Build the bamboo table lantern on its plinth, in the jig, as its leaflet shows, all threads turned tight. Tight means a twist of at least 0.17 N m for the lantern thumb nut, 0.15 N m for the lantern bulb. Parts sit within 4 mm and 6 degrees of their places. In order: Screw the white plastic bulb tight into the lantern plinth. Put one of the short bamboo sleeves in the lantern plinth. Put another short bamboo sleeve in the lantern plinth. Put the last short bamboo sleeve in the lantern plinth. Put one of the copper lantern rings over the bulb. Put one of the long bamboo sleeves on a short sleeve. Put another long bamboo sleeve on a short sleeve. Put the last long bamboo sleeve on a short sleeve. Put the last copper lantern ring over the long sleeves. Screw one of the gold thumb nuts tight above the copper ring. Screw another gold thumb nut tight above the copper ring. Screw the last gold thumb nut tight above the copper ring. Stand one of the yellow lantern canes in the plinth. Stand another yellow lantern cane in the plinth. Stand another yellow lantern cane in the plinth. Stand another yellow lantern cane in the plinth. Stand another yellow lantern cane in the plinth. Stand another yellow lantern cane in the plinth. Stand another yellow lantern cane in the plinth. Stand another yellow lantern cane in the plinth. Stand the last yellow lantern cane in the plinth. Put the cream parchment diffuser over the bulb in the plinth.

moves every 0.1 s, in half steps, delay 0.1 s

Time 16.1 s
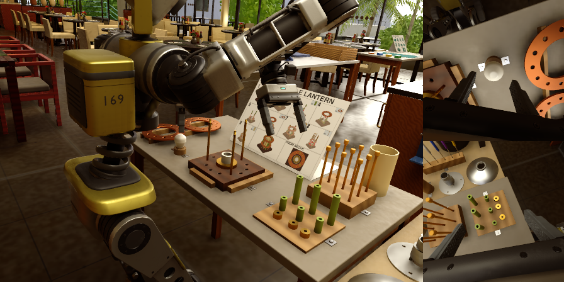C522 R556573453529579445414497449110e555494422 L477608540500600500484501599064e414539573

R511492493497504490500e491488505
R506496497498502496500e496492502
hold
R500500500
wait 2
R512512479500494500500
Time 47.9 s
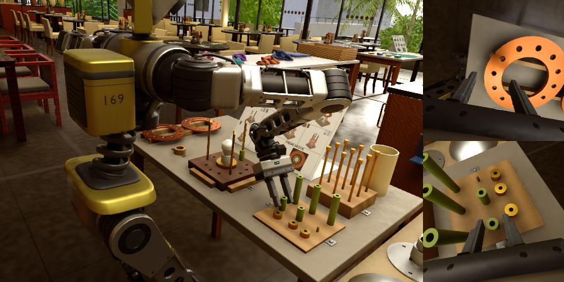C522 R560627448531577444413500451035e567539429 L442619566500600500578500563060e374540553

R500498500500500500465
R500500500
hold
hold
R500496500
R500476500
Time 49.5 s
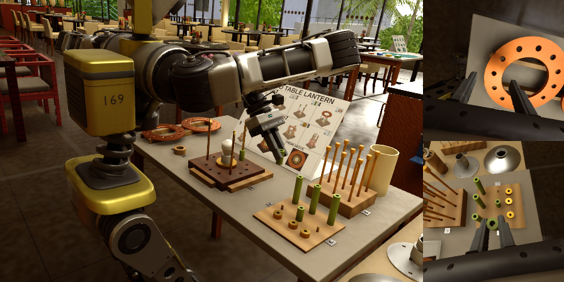C522 R553589457550577460437501422018e563513429 L442619566500600500578500563060e374541553

R457440548500464500500e458426538
R455444550500464500500e454432537
R452448551500464500500e458448536
R448454557500466502500e464466536
R446462559500466500500e466476539
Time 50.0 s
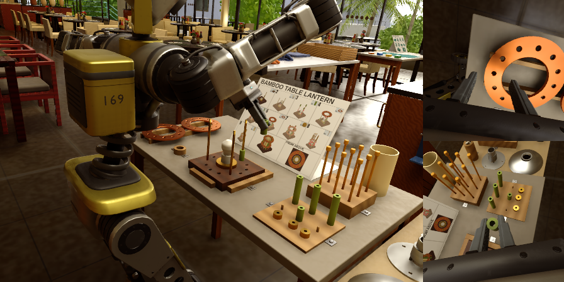C522 R541574471561577479467500406018e552498439 L442618566500600500578500563060e374540553

R443472562500464500500e463484544
R441486562500464500500
R448512553500472500500
R462538538500480500500
R480546522
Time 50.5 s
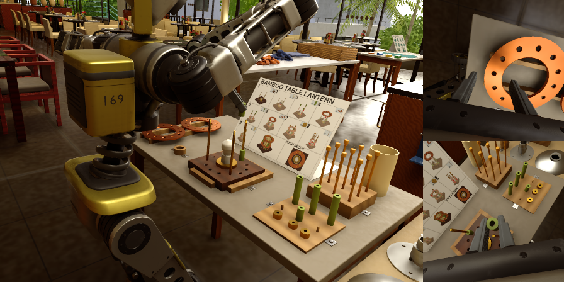C522 R527570485564576496494500400018e544496450 L442619566500600500578500563060e374541553

R493540507502496502500
R500522500
R500508498
hold
hold
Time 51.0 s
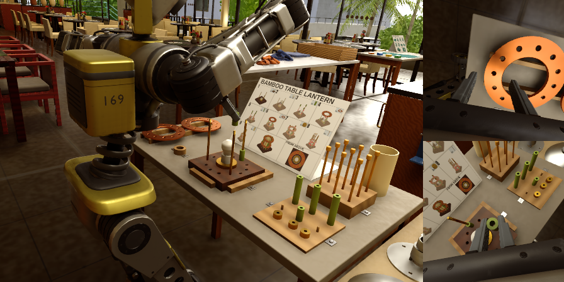C522 R524578488564577499499500400018e543501455 L442619566500600500578500563060e374541553

R502514500
R502530502
R500534502
R500532500
R500544498
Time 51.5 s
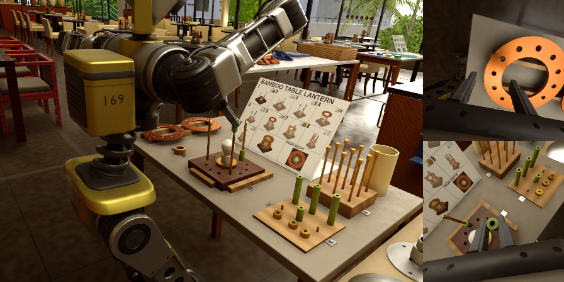C522 R525585488564577499499500400018e543504458 L442619566500600500578500563060e374541553

R500562500
R500574500
R498580500
R498582500
R500582500
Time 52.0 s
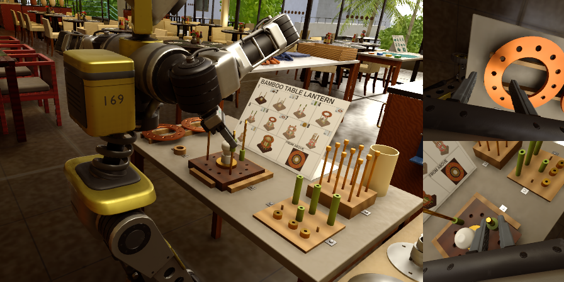C522 R525602488564577499499500400018e542514465 L442619566500600500578500563060e374541553

R500578500e500570518
R500570500e507574509
R500554500e508558503
R500534500e504538500
R498516500e504520498
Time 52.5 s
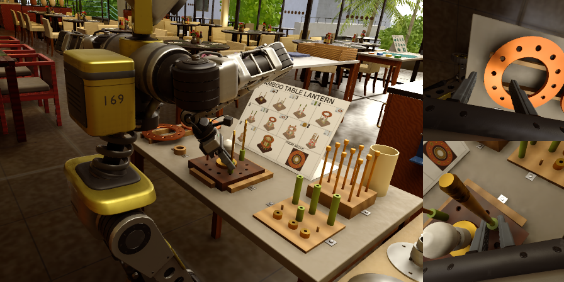C522 R525620488564577499499500400018e542531469 L442618566500600500578500563060e374541553

hold
R500500500
hold
R500500500500500500514
hold
hold
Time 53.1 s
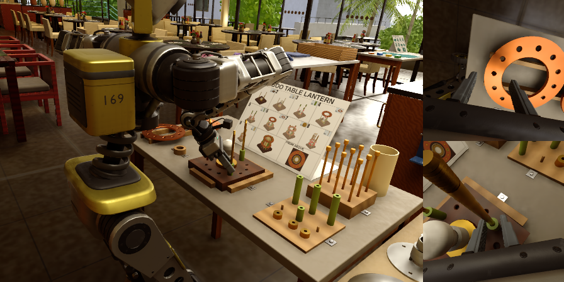C522 R524621488564577499499500400032e542534469 L442619566500600500578500563060e374540553

hold
R498496500
R492476501
R486452501500500502500
R492434499499506508500
R506426497501516514500
